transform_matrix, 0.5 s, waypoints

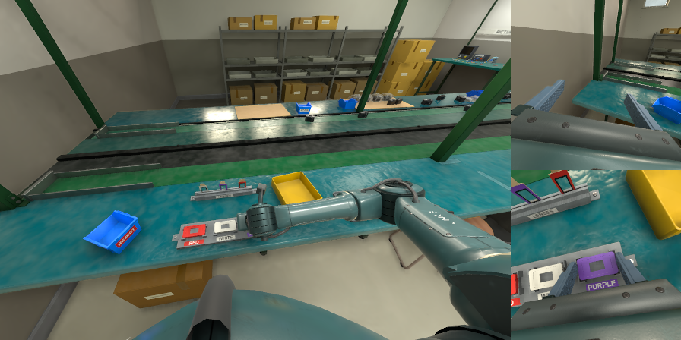R 440 -72 33, 56 -2 -83, -4 -100 0, 70. L 167 659 240, 93 35 -9, 33 -93 -19, 110. Base. Head -10 40. Camera 113 -15 533, 75 -14 -64, -18 -98 0
right matrix: 0.830 -0.038 0.556 0.440 -0.033 -0.999 -0.018 -0.072 0.556 -0.003 -0.831 0.033; gripper: 0.070
left matrix: 0.144 0.327 0.934 0.167 -0.147 -0.926 0.347 0.659 0.979 -0.187 -0.085 0.240; gripper: 0.110
base: 0.000 0.000 0.000
head: -0.181 0.699

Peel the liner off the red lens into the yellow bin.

right matrix: 0.832 -0.020 0.555 0.440 -0.014 -1.000 -0.015 -0.073 0.555 0.004 -0.832 0.035; gripper: 0.085
